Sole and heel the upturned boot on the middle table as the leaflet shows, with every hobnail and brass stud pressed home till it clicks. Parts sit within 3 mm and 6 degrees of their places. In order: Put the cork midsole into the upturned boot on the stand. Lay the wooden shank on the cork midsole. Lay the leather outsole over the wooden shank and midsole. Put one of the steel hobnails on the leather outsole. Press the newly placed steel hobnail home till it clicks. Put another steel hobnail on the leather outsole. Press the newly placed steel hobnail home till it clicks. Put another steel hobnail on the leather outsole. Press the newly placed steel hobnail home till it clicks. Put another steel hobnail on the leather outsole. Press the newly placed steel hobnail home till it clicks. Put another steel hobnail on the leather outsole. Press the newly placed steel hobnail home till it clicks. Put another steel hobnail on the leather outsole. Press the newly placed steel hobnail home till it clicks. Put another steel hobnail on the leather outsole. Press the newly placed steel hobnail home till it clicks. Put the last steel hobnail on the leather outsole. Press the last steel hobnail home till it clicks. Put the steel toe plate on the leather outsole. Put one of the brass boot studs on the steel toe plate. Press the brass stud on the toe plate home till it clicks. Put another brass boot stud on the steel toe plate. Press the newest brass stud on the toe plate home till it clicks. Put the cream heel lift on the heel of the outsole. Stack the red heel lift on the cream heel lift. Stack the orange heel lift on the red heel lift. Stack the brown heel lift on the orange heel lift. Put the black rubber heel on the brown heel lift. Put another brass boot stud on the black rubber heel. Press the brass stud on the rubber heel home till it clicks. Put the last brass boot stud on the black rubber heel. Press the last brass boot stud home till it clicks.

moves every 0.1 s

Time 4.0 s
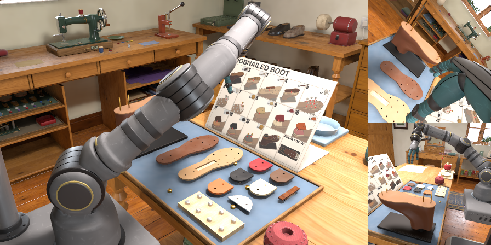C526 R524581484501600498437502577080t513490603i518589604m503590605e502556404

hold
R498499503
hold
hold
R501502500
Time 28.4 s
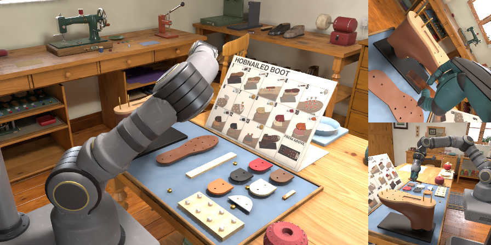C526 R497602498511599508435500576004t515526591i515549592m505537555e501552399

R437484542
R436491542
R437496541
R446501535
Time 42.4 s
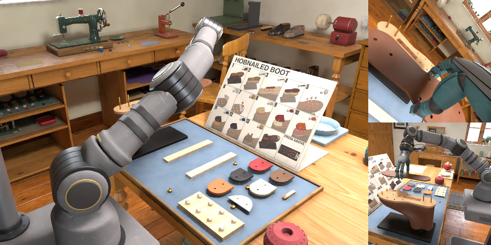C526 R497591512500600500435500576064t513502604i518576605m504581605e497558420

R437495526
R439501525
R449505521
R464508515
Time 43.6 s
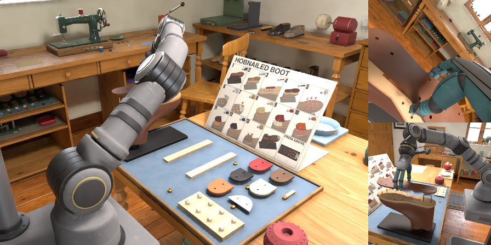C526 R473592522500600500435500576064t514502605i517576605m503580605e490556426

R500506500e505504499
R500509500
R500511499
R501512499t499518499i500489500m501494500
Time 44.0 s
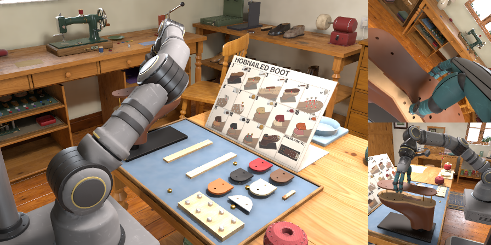C526 R473594522500600500435500576064t514502605i516576605m503580605e491557426

R501513499
R501510499
hold
hold
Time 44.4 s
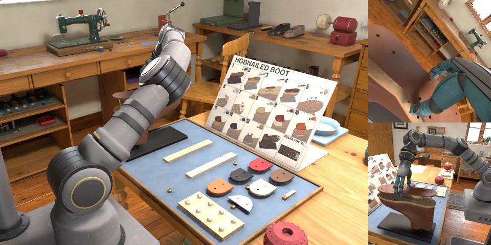C526 R473598522500600500435500576064t513502604i517577605m504581605e492557426

hold
hold
R500503499501500499500
R500506499502499498500
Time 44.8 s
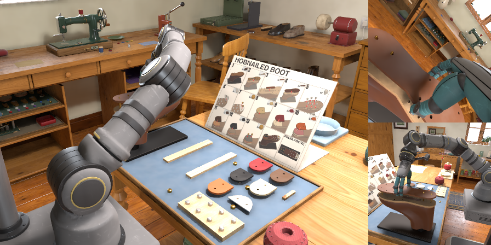C526 R473598522500600500435500576064t513502604i517577605m504581605e492557426

R500509499
R500510499
R500511499
R501511499
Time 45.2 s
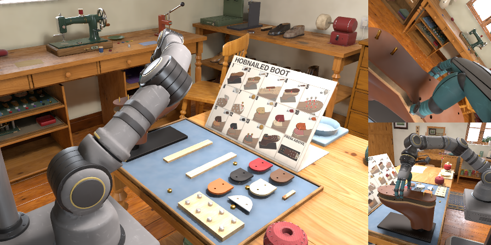C526 R473601522502600501435500576064t513502604i517577605m504581605e493557425

R501511499
R501510499t500513500i500492500m500495500
R501507499t500505500i500497500m500498500
Rt500499500i500501500m500501500
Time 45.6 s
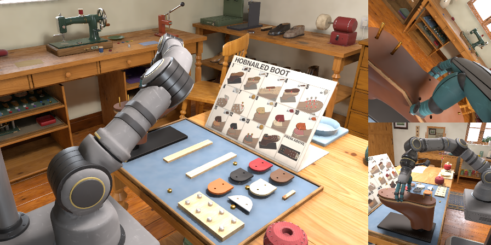C526 R473605522502600501435500576064t513502604i517577605m504581605e493558425

R500501500t500499500i500501500m500501500
Rt500499500i500502500m500502500
Rt500498500i500502500m500503500
Rt500494500i500506500m500506500
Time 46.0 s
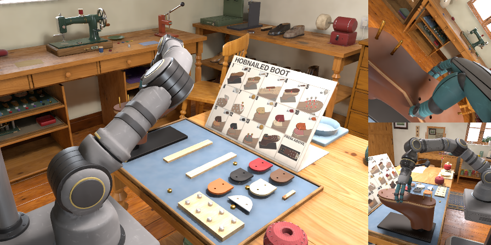C526 R473605522502600502435500576069t513499604i517579605m504583605e494558425

Rt500492499i500507500m500507500
Rt500494500i500506500m500503500
hold
hold
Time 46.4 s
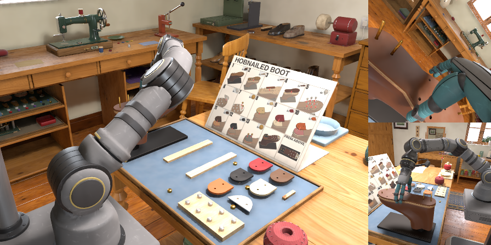C526 R473605522502600501435500576080t513492604i517587605m504588605e493558425

Ri501500500m500499500
hold
hold
R501491499i500501500
R501482499
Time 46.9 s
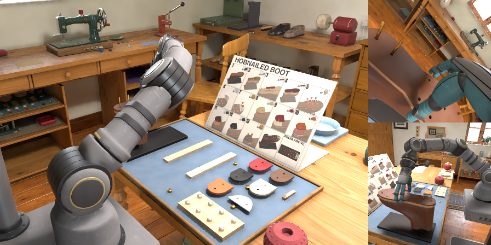C526 R473604522502600501435500576080t513492604i518586605m504588605e493558425

R501475499
R501474500
R500481500
hold
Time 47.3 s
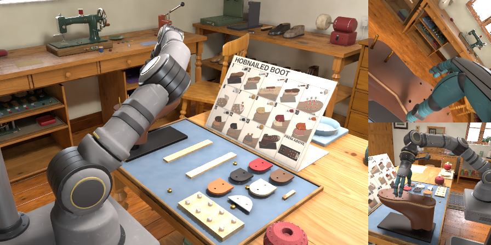C526 R473597522502600502435500576080t513492604i518587605m504587605e492557425

R500495499
hold
hold
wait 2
Ri499500500m500494500
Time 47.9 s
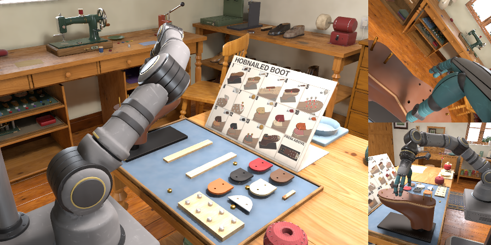C526 R473597522502600502435500576080t513492604i518587605m504587605e491556425

Rt500499500i498501500m500478495
Rt500498499i496502499m500458479
Ri496502499m501457462
Ri497502499m502473466
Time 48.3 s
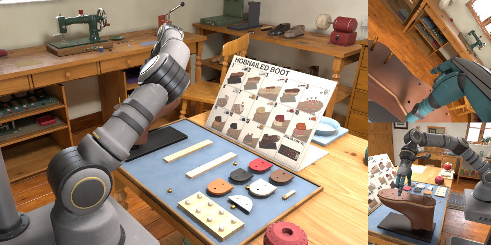C526 R473597522502600501435500576063t513490603i514589604m504541578e491556425

hold
Rm500498494
Rm500499495
R501499498t500507501i500497501
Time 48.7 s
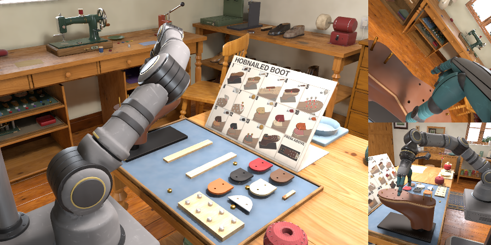C526 R473597522502600501435500576060t513490603i513589604m505537564e491556425

R505499488500502500500t500510498i500492501
R509498476500505500500t500514493i500489496
R516498458500508501500t500514487i500488491
R521497445499511501500t500511489i500488487
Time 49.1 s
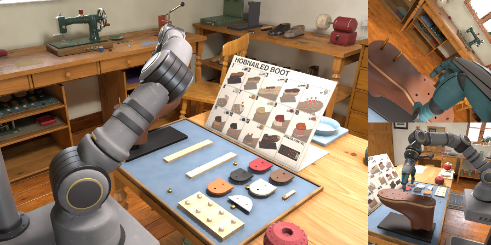C526 R475596515502600502439500579036t513507595i513574599m505537562e493553419

R524498435499513502500t500511493i500490490e505473430
R525500431499514501500t500510497i500490495e499476427
R524506430499514501500t501506499i501490499
R524513431498514501500t501504500i501495500
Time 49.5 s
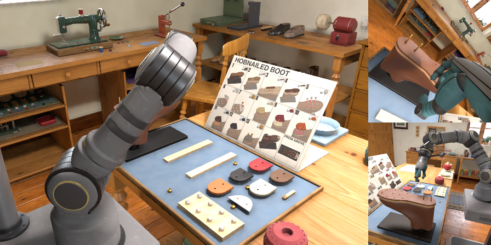C526 R483597495501600502451499587020t514517591i514561592m505537562e494545398

R523522433498513501500t500501500i501495500
R523530436498513501500
R522535438499512501500t500501500
R521538440500512500500t501503500
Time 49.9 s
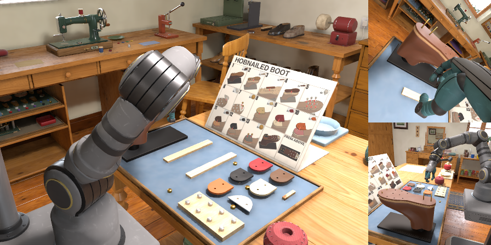C526 R490605476500600500463500593016t514518591i514558592m505537562e491543378

R521540441500512500500t500500499i500498499
R521541442499512500500t500503498i500495498m500500498
R520541442499511500500t500500499i500499500m501500500
R520541442499511500500t500503499i500497499m500500499
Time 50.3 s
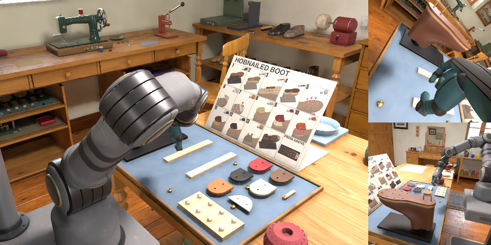C526 R496618458500600500475500597013t514520589i514556591m505537562e487546363

R520541442500511500500t500501501i500502501m500500501
R520541443500512500500
R518541448499511500500
R516541455499509500500
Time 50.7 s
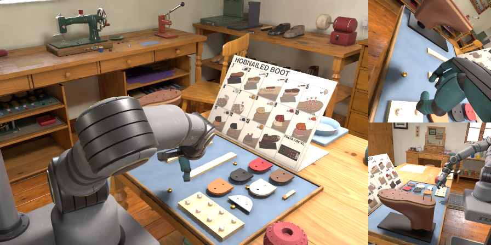C526 R502630441500600501486499599013t514522590i515557592m505537562e481551351

R511538468499506500500
R507534480499504500500
R504523491
R502513496
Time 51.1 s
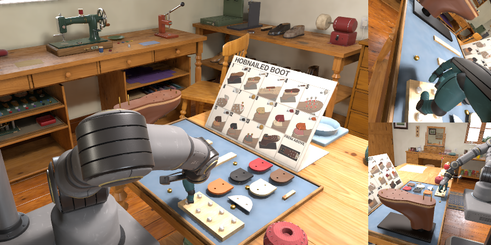C526 R504640434500600500491500600013t514522590i515557592m505537562e480553348

hold
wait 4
R500500501
R500500502
hold
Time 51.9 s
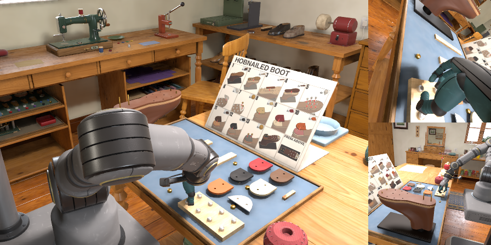C526 R504641434500600500491500600013t514522590i515557592m505537562e481553348

hold
hold
hold
R500506500
R499512500
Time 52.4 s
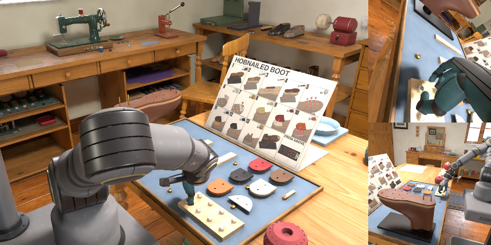C526 R504642434500600500491500600013t514522590i515557592m505537562e481553349

R499516500
R499516500
R500512500
hold
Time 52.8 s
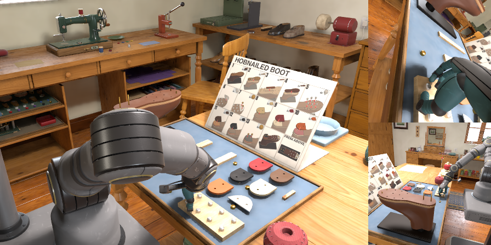C526 R504646434500600500491500600012t514522590i515557591m505537562e484554350

hold
Rt501503500i500498501
Rt501505500i500496501
hold
Ri500496501
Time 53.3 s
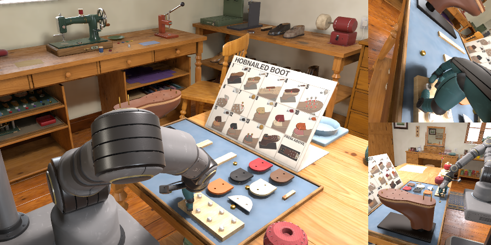C526 R504646435500600500491500600008t515525590i515554591m505537562e484554350

Ri500496501
hold
Rt500502500i501496501
Ri501496501
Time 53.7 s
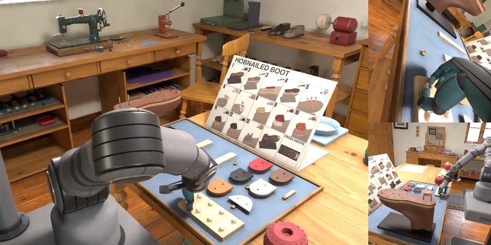C526 R504646435500600500491500600004t515527590i515550591m505537562e484554350

Rt499499501i500496501
Rt500499500i499500500
Rt500502499i500498499m500500498
Ri500499499m500500497
